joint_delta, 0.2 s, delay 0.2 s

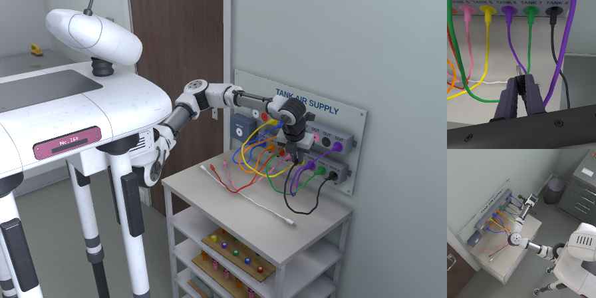R joints -26 107 81 108 -86 -96 -97, 722 -207 248, 37 11 -92, 28 -96 0, 13. Torso joints 654. Base. Camera -256 -932 924, 59 66 -47, 75 -66 0

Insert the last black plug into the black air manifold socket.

R514465489378540548740487 B500500500
